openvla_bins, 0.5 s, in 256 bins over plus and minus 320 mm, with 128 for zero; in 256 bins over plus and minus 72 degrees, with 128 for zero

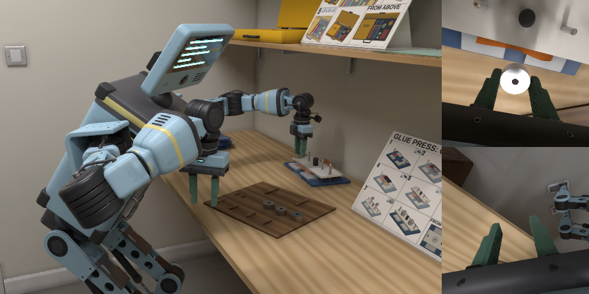R -41 128 1026, -1 96 28, -96 -9 26, 40. L 325 21 1738, -1 96 27, 27 26 -93, 39. Base. Camera 613, 0 -96 -28

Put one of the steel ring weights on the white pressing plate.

128 128 128 128 128 128 93 148 117 155 128 128 128 69 128 128 128
